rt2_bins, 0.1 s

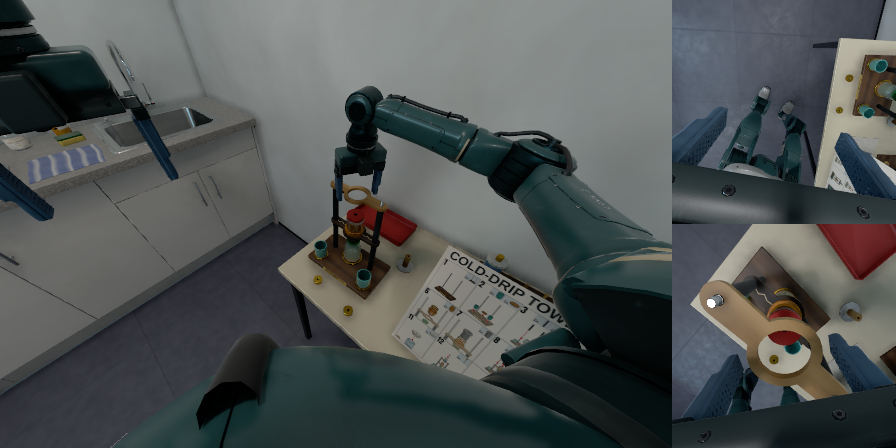R 539 -228 307, 0 0 -100, -3 -100 0, 88. L 388 152 514, 0 0 -100, 33 -94 0, 110. Base. Head -18 45. Camera 106 -26 663, 67 -22 -71, -32 -95 0

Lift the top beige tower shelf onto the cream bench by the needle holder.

0 128 128 128 128 128 128 145 128 128 128 128 128 128 0 128 128 128 128 128
